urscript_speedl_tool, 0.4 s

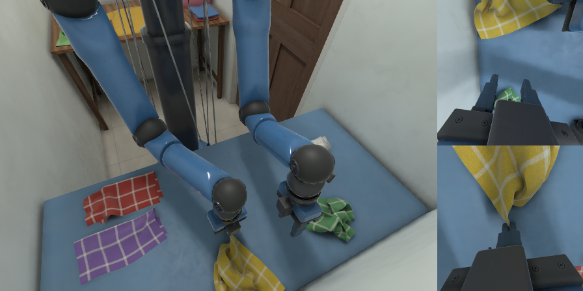R 35 657 195, 0 100 -1, -89 0 -45, 2. L 199 556 178, 7 98 -17, -33 19 93, 45. Base. Camera 1444, 2 79 61, 100 -2 0

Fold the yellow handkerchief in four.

speedl(in_tool([-0.131, 0.028, 0.003, -0.02, 0.01, -0.23]), a=5) # right
rq_move(255) # right
speedl(in_tool([0.080, -0.030, 0.024, -0.04, 0.00, 0.00]), a=5) # left
rq_move(134) # left
set_base([0.000, 0.000, 0.000])
